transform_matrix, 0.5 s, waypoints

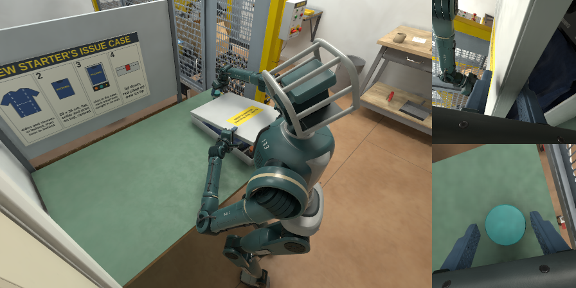R 553 -659 59, 34 -19 -92, -51 -86 -1, 69. L 295 -219 137, -12 -97 -19, -10 20 -97, 33. Base. Camera 101 636 907, 23 -67 -70, -94 -34 2
right matrix: 0.795 -0.506 0.335 0.553 -0.469 -0.862 -0.190 -0.659 0.385 -0.006 -0.923 0.059; gripper: 0.069
left matrix: -0.987 -0.102 -0.123 0.295 0.101 0.202 -0.974 -0.219 0.124 -0.974 -0.190 0.137; gripper: 0.033
base: 0.000 0.000 0.000

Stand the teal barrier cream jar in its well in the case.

right matrix: 0.794 -0.507 0.336 0.557 -0.470 -0.862 -0.192 -0.661 0.386 -0.005 -0.922 0.048
left matrix: -0.987 -0.103 -0.123 0.295 0.100 0.202 -0.974 -0.219 0.125 -0.974 -0.189 0.137
